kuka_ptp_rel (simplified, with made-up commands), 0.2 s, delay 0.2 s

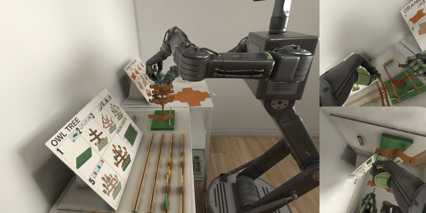R joints 48 44 -54 84 -48 43 -63, 578 -94 202, 41 82 40, -5 46 -89, 0, tips 32 78 95, 29 109 121, 6 40 64, -10 38 58, -22 37 55. L joints 95 18 -80 94 57 -94 77, 548 17 280, 4 0 -100, -99 -10 -4, 0, tips 14 -39 125, 23 -52 126, 6 -53 125, -10 -43 56, -22 -42 51. Torso joints 445. Base. Camera 339 877 554, 20 -87 -44, -98 -19 -7

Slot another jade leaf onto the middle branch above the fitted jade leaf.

R: PTP_REL {A1 -0.02, A2 -0.05, A3 -0.04, A4 0.02, A5 -0.07, A6 -0.07, A7 0.01}
L: PTP_REL {A1 -1.74, A2 -5.27, A3 -1.38, A4 -6.64, A5 -2.17, A6 2.64, A7 -0.22}
L: GRIP(0.3)
